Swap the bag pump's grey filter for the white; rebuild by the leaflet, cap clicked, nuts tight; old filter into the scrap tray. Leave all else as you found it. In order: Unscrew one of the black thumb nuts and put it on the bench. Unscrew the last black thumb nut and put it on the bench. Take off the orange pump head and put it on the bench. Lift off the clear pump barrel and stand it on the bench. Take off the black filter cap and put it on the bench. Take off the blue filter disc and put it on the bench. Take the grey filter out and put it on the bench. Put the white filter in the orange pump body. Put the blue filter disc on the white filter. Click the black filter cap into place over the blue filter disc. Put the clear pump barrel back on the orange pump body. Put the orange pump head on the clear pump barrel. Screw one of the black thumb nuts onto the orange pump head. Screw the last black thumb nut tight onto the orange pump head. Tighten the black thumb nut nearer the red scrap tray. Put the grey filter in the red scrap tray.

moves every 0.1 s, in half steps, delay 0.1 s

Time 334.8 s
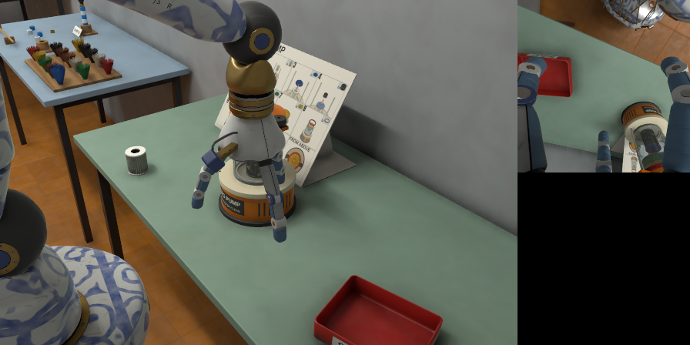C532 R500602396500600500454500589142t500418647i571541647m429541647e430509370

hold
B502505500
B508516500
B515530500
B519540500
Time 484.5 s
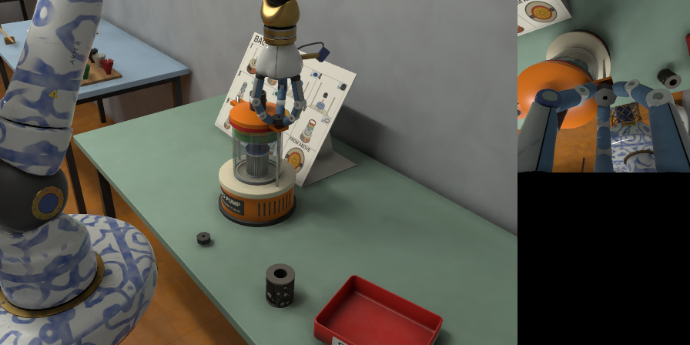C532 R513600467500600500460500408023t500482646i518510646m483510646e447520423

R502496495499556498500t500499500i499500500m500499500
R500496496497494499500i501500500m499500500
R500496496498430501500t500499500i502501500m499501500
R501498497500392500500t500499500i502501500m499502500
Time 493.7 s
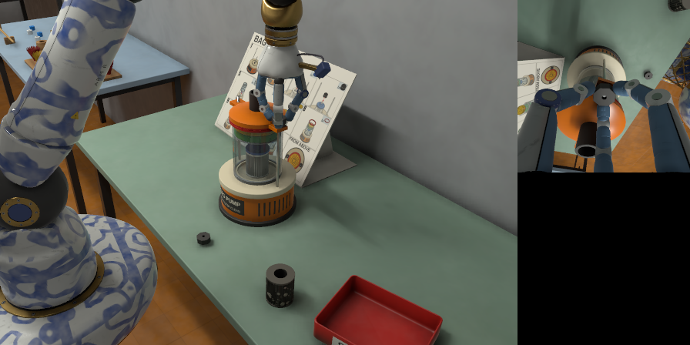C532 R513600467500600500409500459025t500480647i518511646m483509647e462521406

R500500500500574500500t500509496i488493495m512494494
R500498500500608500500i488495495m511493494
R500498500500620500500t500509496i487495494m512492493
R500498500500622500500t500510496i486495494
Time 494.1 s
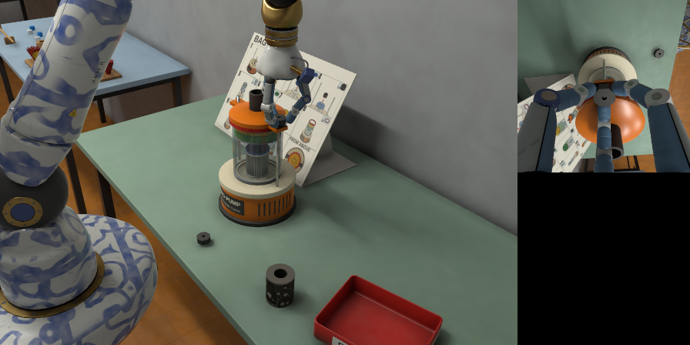C532 R513600467500600500403500525024t500480646i518509646m484510646e460520408

R500498500500622500500
R500498500500622500500
R500498500500622500500
R500498500500622500500
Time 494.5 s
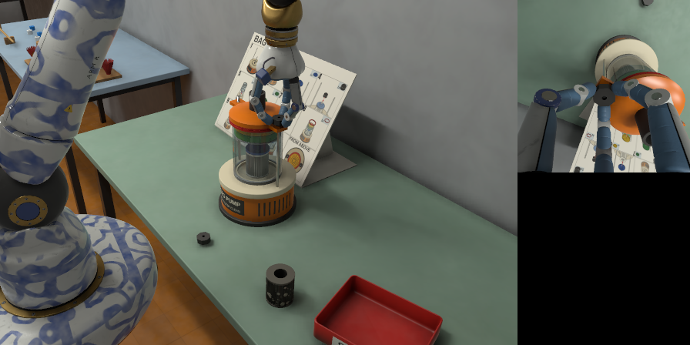C532 R513600467500600500458500591024t500480646i518509646m484510646e457520411

R500498500500620500500
R500498500500622500500
R500498500502622499500
R500498500502622499500
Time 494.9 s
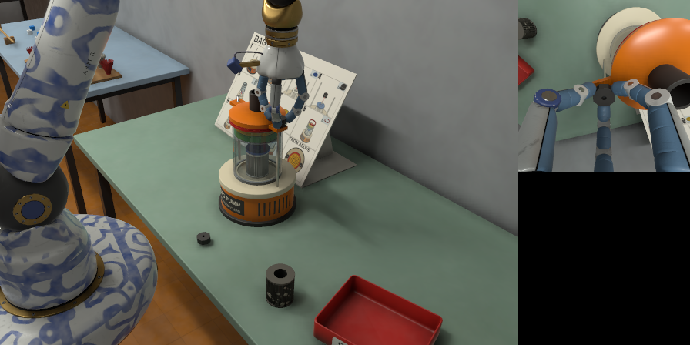C532 R513600467500600500544500590024t500480646i518509646m483509646e455519414

R500498500500622500500
R500498500500620500500i486496494m512491494
R500498500500622500500
R502498499499622498500
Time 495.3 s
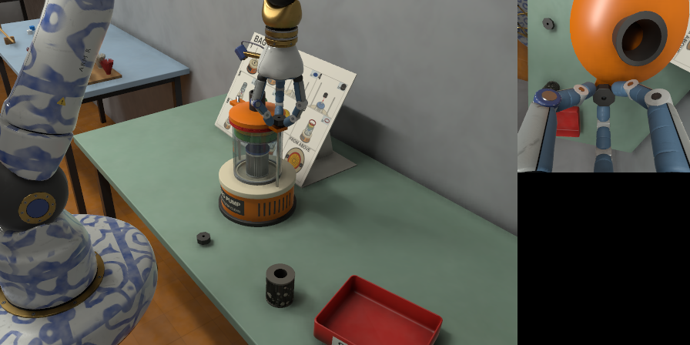C532 R513600467499600500597501523024t500480646i518510646m483509646e453519416

R502498499499622498500
R502498499501622497500
R502498499502622499500
R502498499502622499500
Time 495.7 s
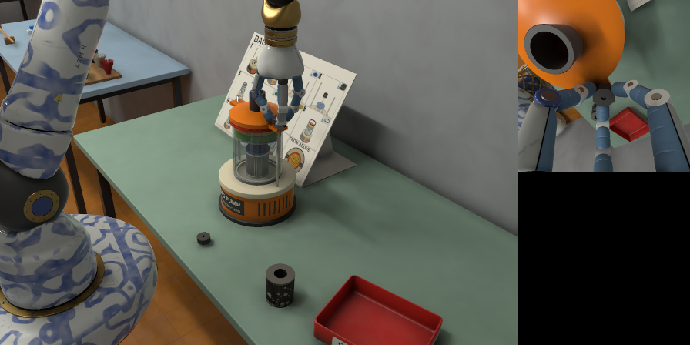C532 R513600467500600500579500439024t500481646i517510646m483509647e450519419

R502500499502620499500
R501500497499622498500m514492493
R501500497499622498500
R501498497499622498500
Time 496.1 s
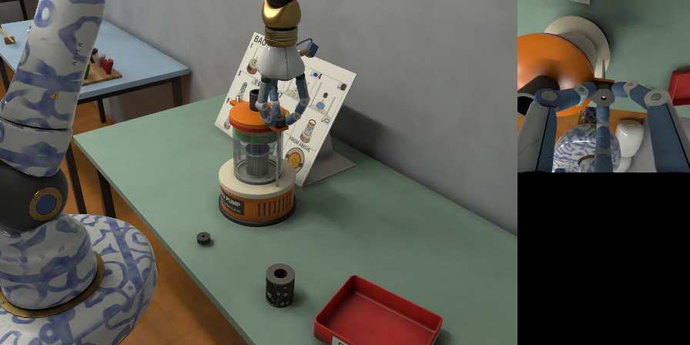C532 R513600467500600500503500400024t500480646i517510646m482509647e448519422

R501498497500620500500
R501498497500596500500
R501498497499548498500
hold
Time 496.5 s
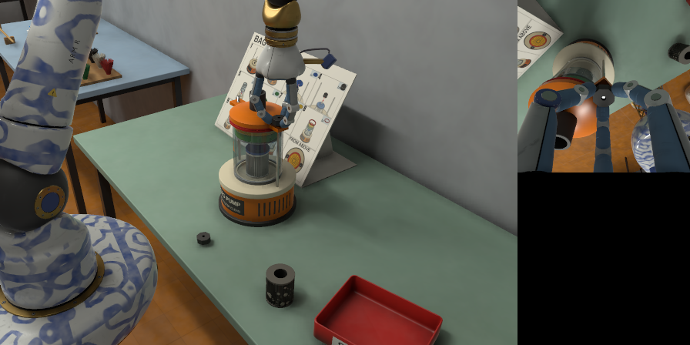C532 R513600467500600500442500419024t500480646i517510646m482509647e446520424

R501498497500500500500
hold
R501498497500500500500
hold
hold
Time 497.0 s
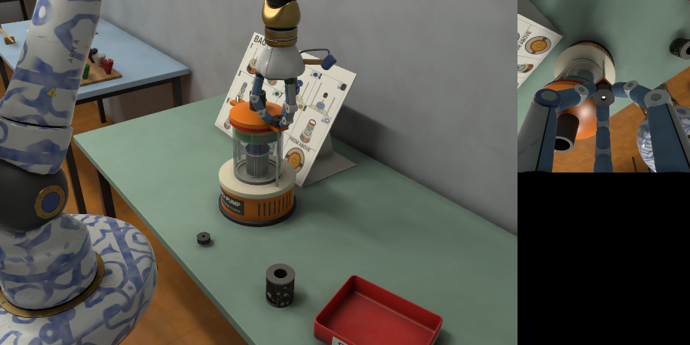C532 R513600467500600500441500419024t500480646i517510646m482509647e446520424

Rt500505498i494498498m507496497
R499496498t500501500i499500500m501500500
Rt500499500i501500500m499500500
R502494499m501500500
R502486499t500500499i500500499m500500499
R500472500500498500500t500499499i501501499m500501499
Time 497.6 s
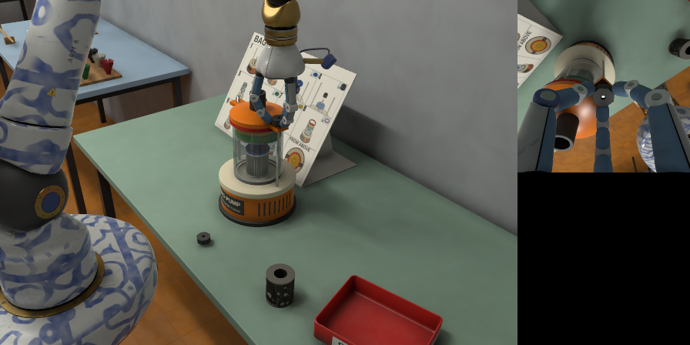C532 R513599467500600500441500419027t500479647i518510646m480510648e446520424

R494448500500494500500t500493500i506504500m494504499
R483428500500484500500m494504500
R452436499500460500500m496503500
R422458497498434501500
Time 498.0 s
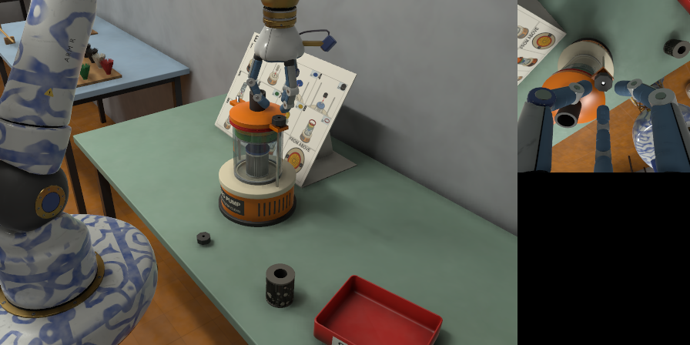C532 R511588467501600500448501414038t500473646i523514646m476513647e442517419

R402482496498412501500
R397502494499400503500
R406524489499394503500
R421544483499392503500
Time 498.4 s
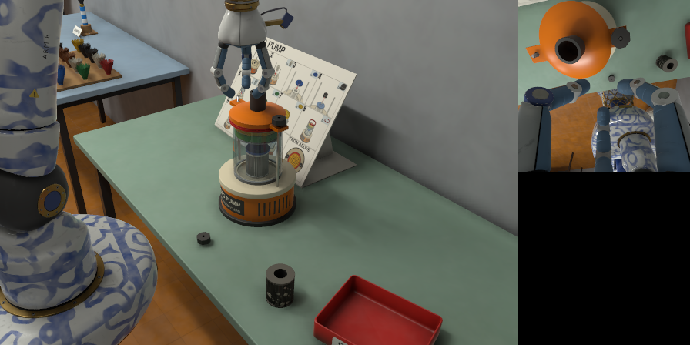C532 R490585465501600500511500401040t500472647i524514646m476514647e432511407

R440564478498394501500
R458580473498394501500
R473594468499394503500
R480604465499394503500
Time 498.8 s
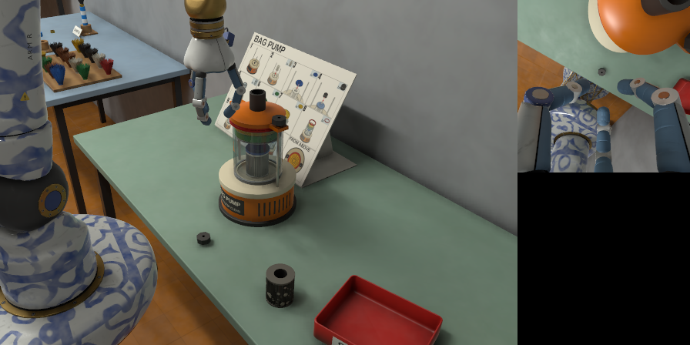C532 R479600460501600500578499437040t500472647i524514646m476514647e430510402

R486608463500394500500
R488608464500394500500
R490610463500394500500
R490610463500396500500
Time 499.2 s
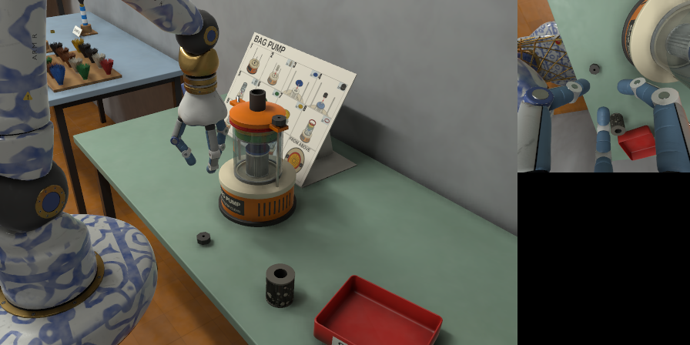C532 R476624453500600500600500510040t500472647i524514646m476514647e434511407

R489600466500406500500
R491588471500422500500
R494564483500452500500
R497540493500480500500
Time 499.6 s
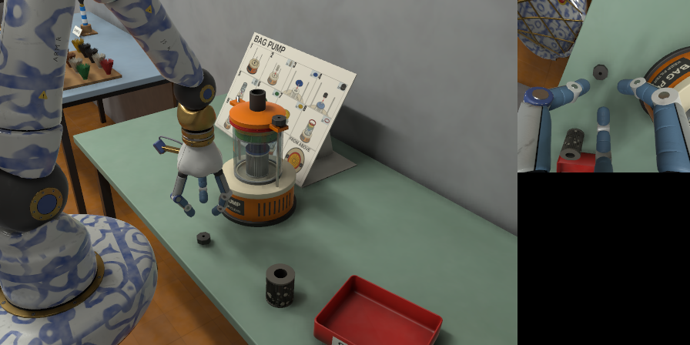C532 R475644446499600500575501566040t500472647i524514646m476514647e443515415

R499518498
hold
hold
hold
R498508501
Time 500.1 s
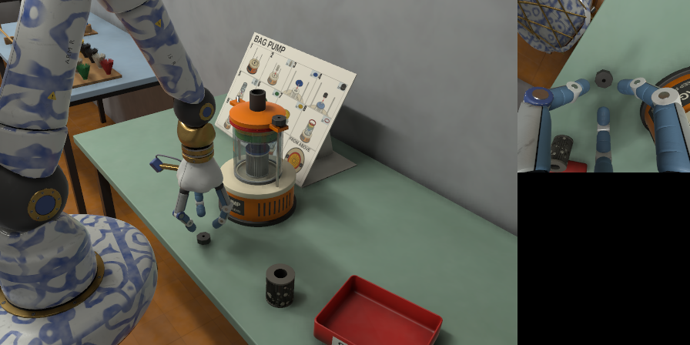C532 R474648446499600500572501569040t500472647i524514646m476514647e444516416

R498520501
R498536501
R498546501
R497540499
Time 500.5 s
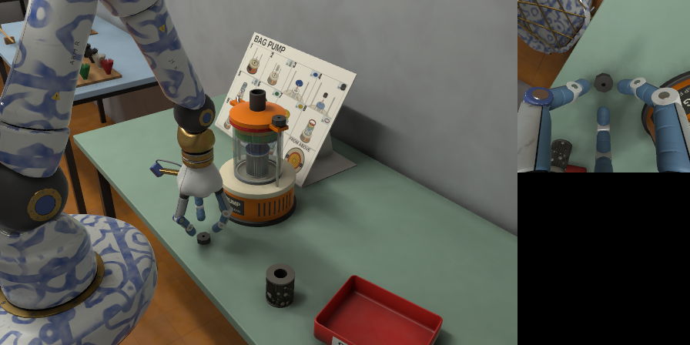C532 R474653446499600500572501569040t500472647i524514646m476514647e448519421

R499526498t500503500i498498500m503499500
R500514500t500505500i497497500m505498500
Rt500505500i496497500
Rt500505500i496498500m505497500
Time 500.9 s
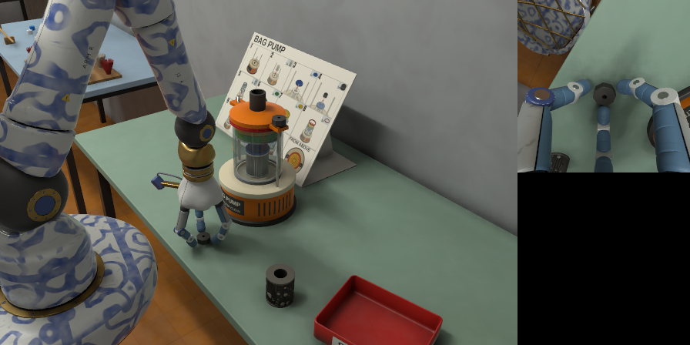C532 R474659446499600500572501569034t500475647i522512646m479512647e451522424

Rt500505500i496498500m505497500
Rt500505500i496498500
Rt500502500i496498500
Rt500503499i496498499m504497498
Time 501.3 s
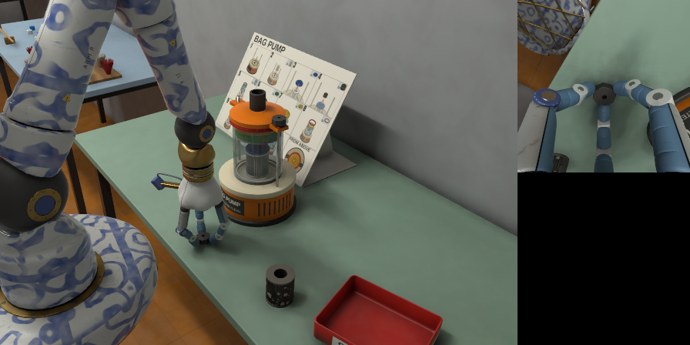C532 R474659446499600500572501569026t500480647i519511647m482510647e451522424

Rt500507497i491495496m510494495
R500498500t500508496i491494495m511494494
R500486500500498500500
R501466502500494500500m509495496
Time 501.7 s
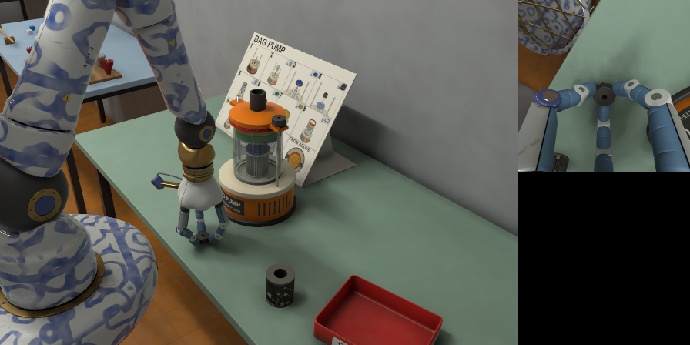C532 R474657446499600500572500570024t500481646i518510646m484510646e450521423

R504436509500468500500
R505410519500440500500i490495495m509495496
R509388529500412500500t500508496i488494494m511494494
R513380534500396500500t500509496i487493494m512493494
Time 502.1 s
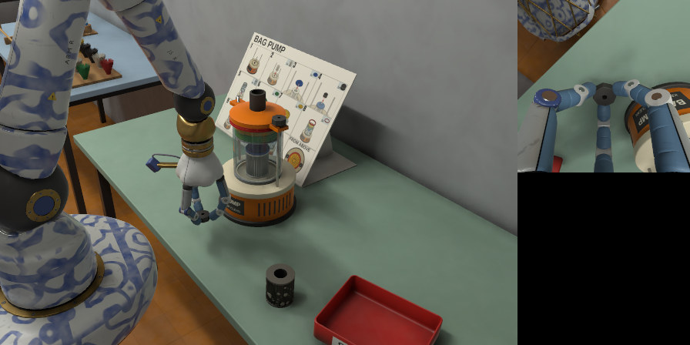C532 R475640450500600500540500592024t500481646i518510646m483510646e442514411

R514374537498388501500t500510495i487493493m513493493
R512374538498388501500t500510496
R512374538498388501500m513493494
R514376537498388501500
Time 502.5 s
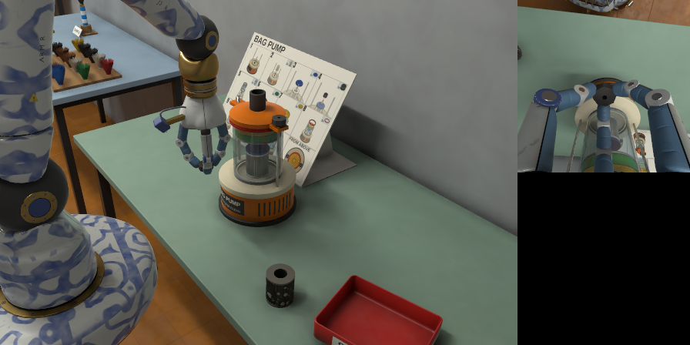C532 R477613457500600500461500592023t500481646i518510646m484509646e433510402

R516384543498386501500
R520394552500386500500
R525412565500386500500
R529430577498386501500e539516547
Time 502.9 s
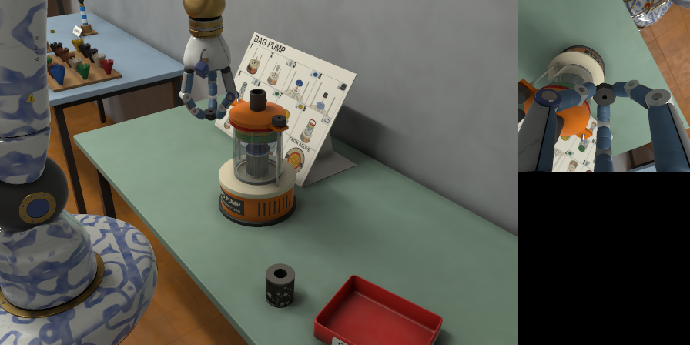C532 R481591467501600500406501534023t500481646i518510646m483509646e434511404

R538458595498384501500
R541480609500388500500
R541496604500400500500
R536506589502416499500
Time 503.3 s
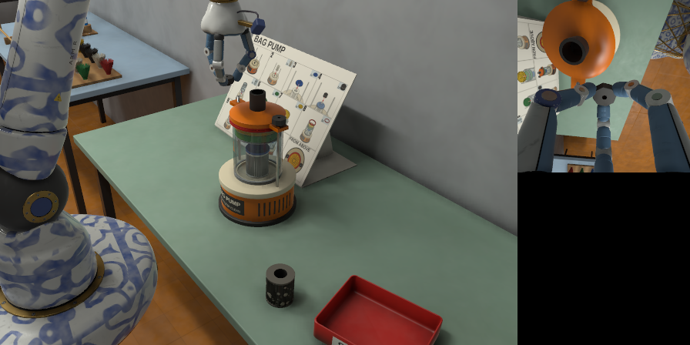C532 R489585488500600499410499457023t500481646i518510646m483509646e447518419

R524518557502446499500
R511524528502474499500
R504518509
R501506504502498499500
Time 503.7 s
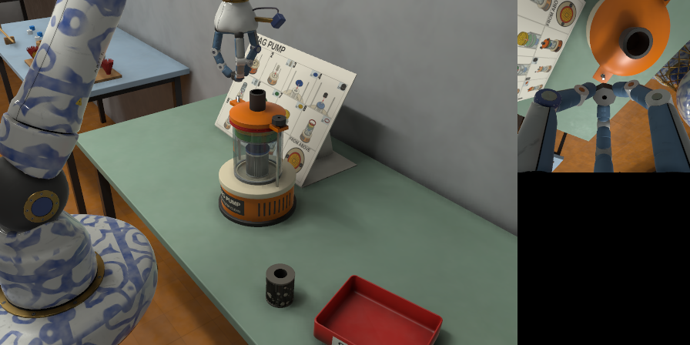C532 R492588496500600499424500435023t500481646i518510646m483509646e453523425

hold
R500500500
hold
R499504498i488492494m514494494
R499508498
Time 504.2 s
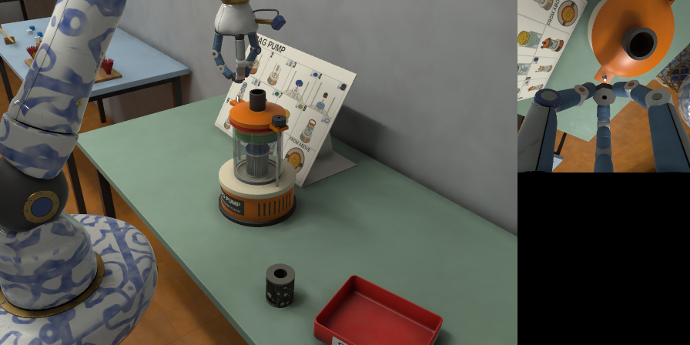C532 R492589496500600500424500435023t500481646i518510646m483509646e453523425

R499512498
R500512500t500506498i491495496m509496496
R500510500
R497512499
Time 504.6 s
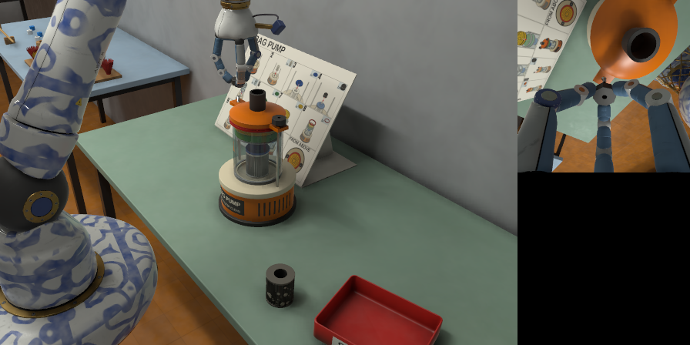C532 R492591496500600500424500435024t500480646i518510646m484510646e453523425

R497512499t500507497
R500510500
R500510500
R500512500
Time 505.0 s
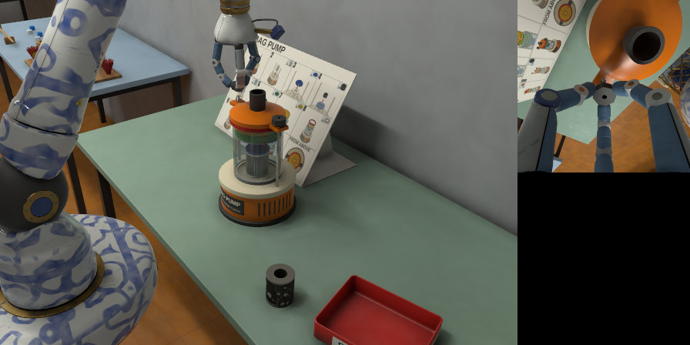C532 R491594496500600500424500435024t500480646i518510646m484510646e453523425

R500510500
R500510500
R500508500
R500508500
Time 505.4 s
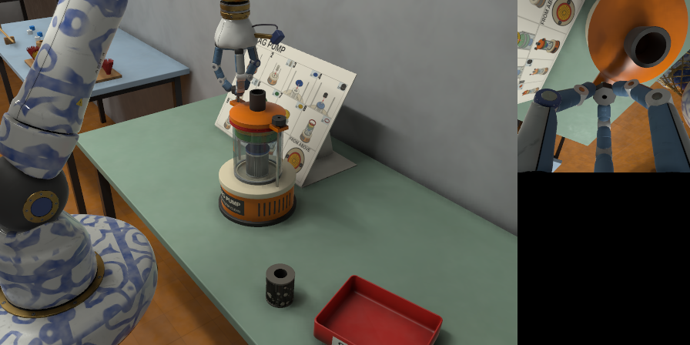C532 R491596496500600500424500435024t500480646i518510646m484510646e453523425

R500508500
R500510500
R499510498
R499510498
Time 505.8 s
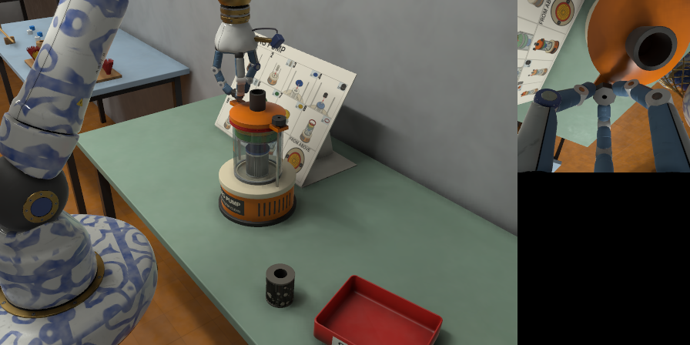C532 R491598496500600500424500435024t500480646i518510646m484510646e454524425

R500508500
R500508500
Rt500508497i489495495m509495496
Rt500509496i488495494m510494495
Rt500510496i486494494m511494495
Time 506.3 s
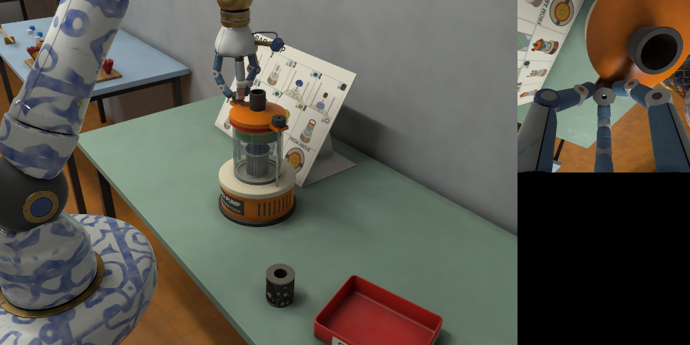C532 R491599496500600500424500435023t500480646i518510646m484509646e454524425

Rm512494494
R500502500500508500500
R500502500500548500500
R502500499500594500500i486493493
R502500499500618500500
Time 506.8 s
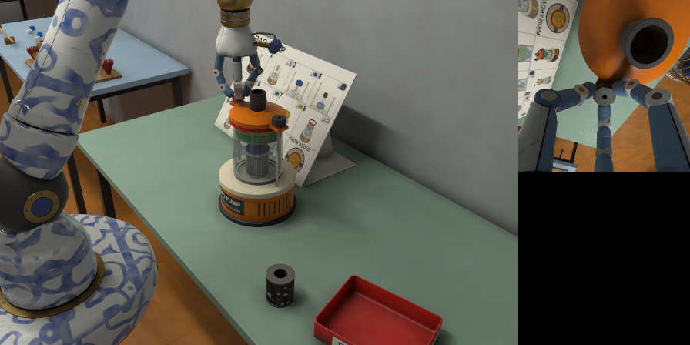C532 R492599496500600500407500464023t500481646i518510646m484510646e453524426

R501500497500622500500
R499500498502622499500
R499500498502622499500
R499500498501622502500e480500516
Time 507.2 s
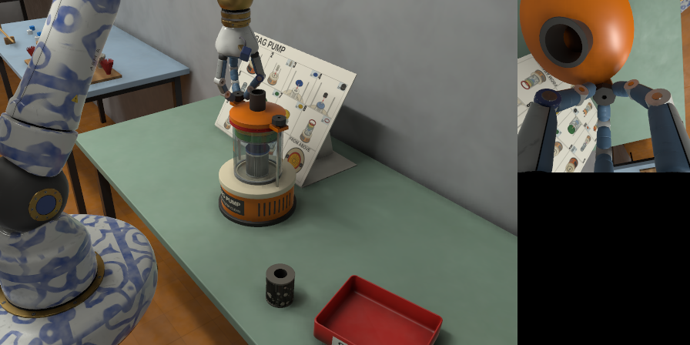C532 R492599496501600500413501549023t500481646i518510646m484509646e449523428

R499500498501622502500
R499500498500622500500
R499500498500620500500
R500500500500622500500
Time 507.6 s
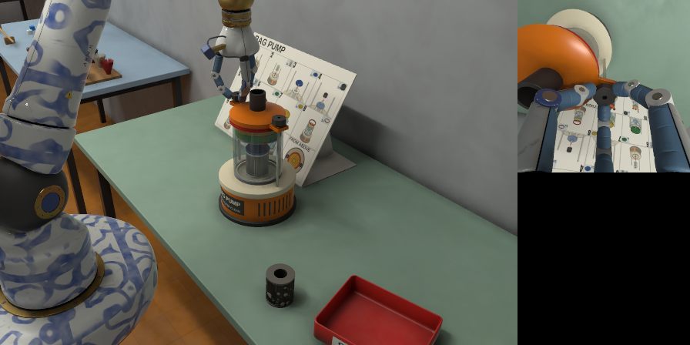C532 R492600496500600500483500599023t500481646i518510646m484510646e446523431

R500500500502622499500
R500500500502622499500
R500500500502622499500
R500500500502622499500
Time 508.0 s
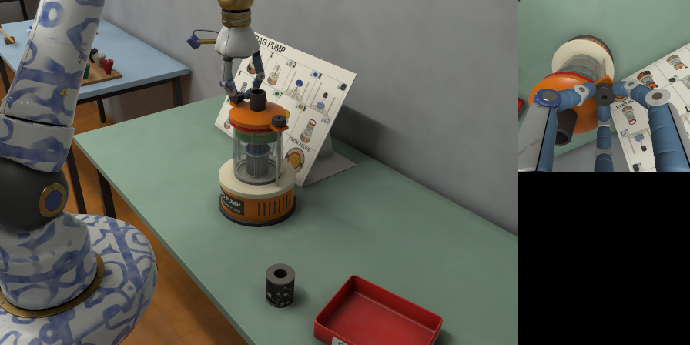C532 R492600495500600500566500575023t500481646i518510646m484510646e443523433

R500500500502620499500
R500498500502620499500
R500498500502622499500
R500500500502622499500
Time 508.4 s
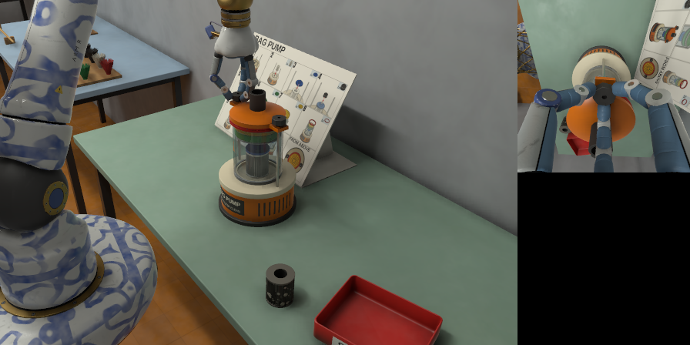C532 R491600495500600500600500496023t500481646i518510646m484510646e439524435

R500498500502622499500t501510495i486494494m512493494e479506519
R502498499502622499500
R503498501502622499500
R502498499502620499500
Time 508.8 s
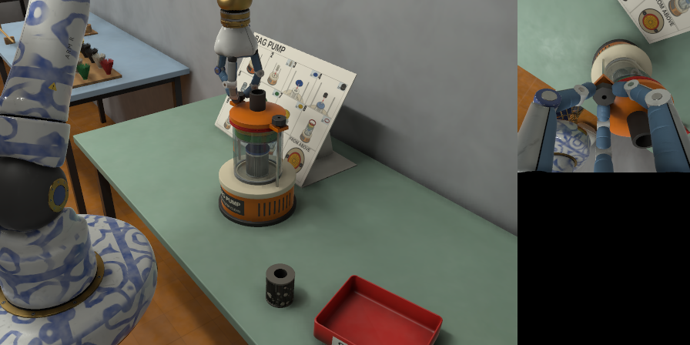C532 R491600496500600500560501420023t500481646i517510646m483509646e435525438

R502498499502622499500
R502498499500622500500
R502498499500614500500t500508497i490495496m510496496
R502498499499576498500t500503499i497498499m504498499
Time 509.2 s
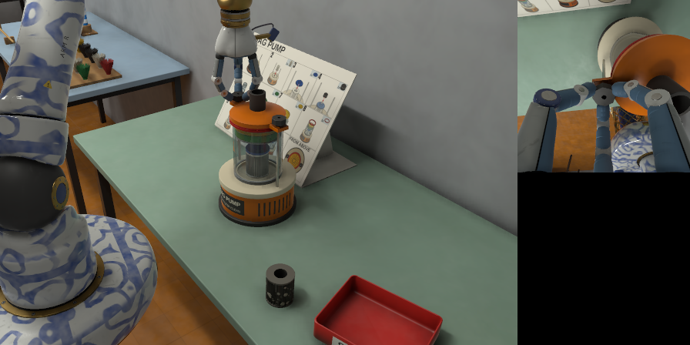C532 R491600496500600500478500402023t500480646i517510646m483509646e432527441

R504496499499528498500t500499500i501500500m499500500
R504496499500464500500t500499500i501501500m499500500
R501498497500414500500t500498499i501501499m499501499
R501498497500390500500t500498500i502501500m500501499
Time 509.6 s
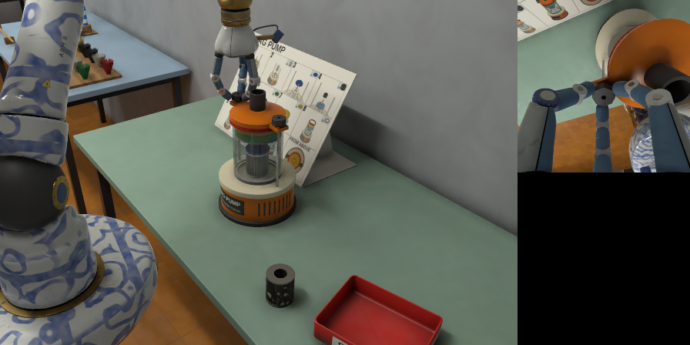C532 R492599496500600500493500400028t500479646i519511646m479509647e433526440

R500500500498384501500t500497500i503501500m499502499
R500500500498382501500t500497500e514496491
R500500500498384501500
R498500501498384501500t500499500m498501500
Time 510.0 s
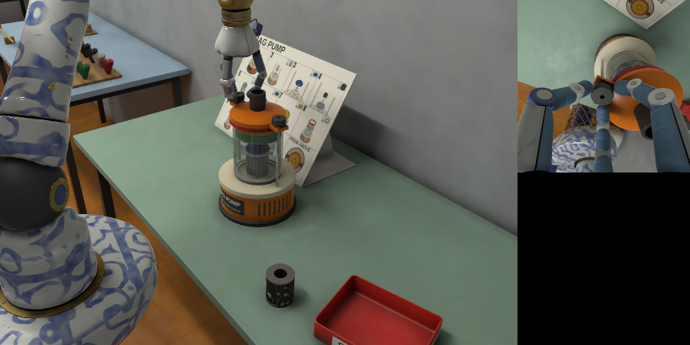C532 R492599496500600500571500429033t500475646i521512646m479511646e436525438

R500500500500386500500i501501500m499502500
R500500500500386500500
R500500500498386501500
R500500500498386501500
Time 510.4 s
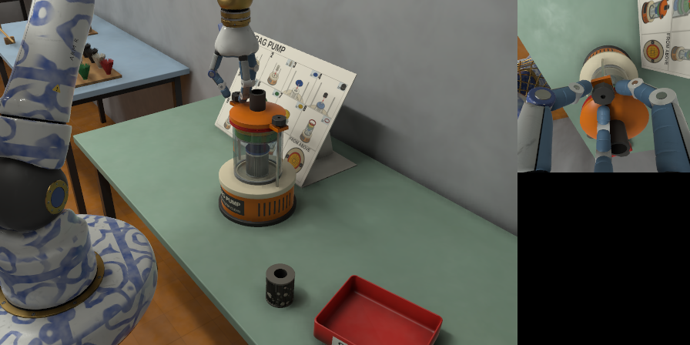C532 R492599496500600500600500505035t500475646i522513646m478512646e440524435

R500500500498386501500t500499500
R499500498498384501500
R500500500498384501500
R500500500499386503500
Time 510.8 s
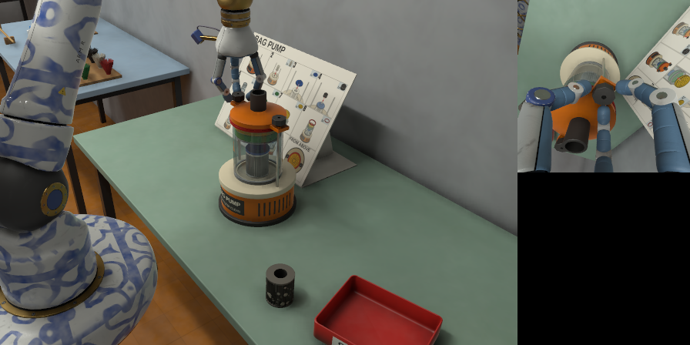C532 R492600496500600500563500578036t500474646i522513646m478513646e443523432

R500500500499386503500e511500494
R500500500500386500500
R500500500500386500500
R500498500498386501500
